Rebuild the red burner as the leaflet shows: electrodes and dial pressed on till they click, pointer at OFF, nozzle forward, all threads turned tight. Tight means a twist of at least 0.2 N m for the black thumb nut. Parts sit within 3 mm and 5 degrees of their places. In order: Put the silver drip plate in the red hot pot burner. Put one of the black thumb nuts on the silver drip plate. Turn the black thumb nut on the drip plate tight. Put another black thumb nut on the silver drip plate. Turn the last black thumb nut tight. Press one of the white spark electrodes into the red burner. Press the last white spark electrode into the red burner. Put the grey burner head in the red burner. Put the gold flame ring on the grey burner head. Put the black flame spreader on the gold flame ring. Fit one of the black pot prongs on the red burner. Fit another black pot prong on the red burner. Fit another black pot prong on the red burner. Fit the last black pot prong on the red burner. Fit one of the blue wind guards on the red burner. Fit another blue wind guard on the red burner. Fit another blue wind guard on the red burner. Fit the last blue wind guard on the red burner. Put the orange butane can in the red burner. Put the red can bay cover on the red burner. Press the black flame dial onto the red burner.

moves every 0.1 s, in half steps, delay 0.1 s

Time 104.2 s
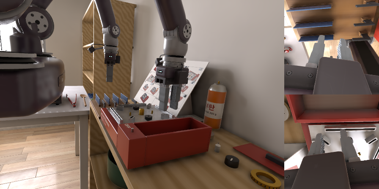C512 R525541374499600500422499437036e487433344 L462532450499600500516500401030e438415425

R586496468500408496500
R588498468500408498500
R585502470500412498500
R581510470500416498500
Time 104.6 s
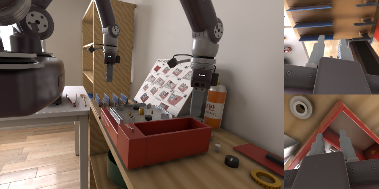C512 R544541368499600500481500402033e497439341 L462532450499600500516500401030e437415425

R569522473500426498497
R553532480500442498500
R537544486500458498500
R526556491500472496500
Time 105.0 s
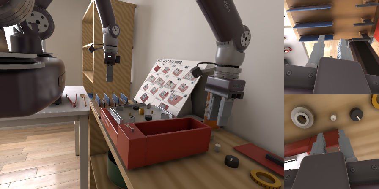C512 R558546363499600500531501405030e507448338 L462532450499600500516500401030e437415425

R514556495500484496500
R506542498500494498500
R500526498
hold
